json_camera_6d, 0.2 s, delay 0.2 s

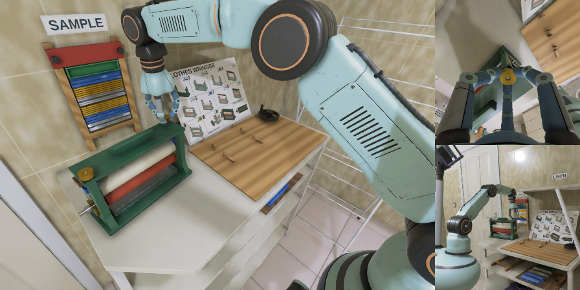R -164 -90 639, 2 74 67, 92 25 -30, 25, tips 0 -20 147, 18 10 148, -17 10 147. Base. Camera 524, 3 -80 -60
{"arm": {"position": [-0.164, -0.090, 0.639], "rotation": [0.393, -0.622, 0.677, 0.920, 0.252, -0.301], "gripper": 0.025, "thumb": [0.000, -0.020, 0.147], "index": [0.018, 0.010, 0.148], "middle": [-0.017, 0.010, 0.147]}, "base": [0.000, 0.000, 0.000]}

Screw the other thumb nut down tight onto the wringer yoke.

{"arm": {"position": [-0.164, -0.089, 0.639], "rotation": [0.091, -0.671, 0.736, 0.996, 0.047, -0.080], "gripper": 0.040, "thumb": [0.000, -0.027, 0.147], "index": [0.025, 0.014, 0.147], "middle": [-0.024, 0.014, 0.147]}, "base": [0.000, 0.000, 0.000]}
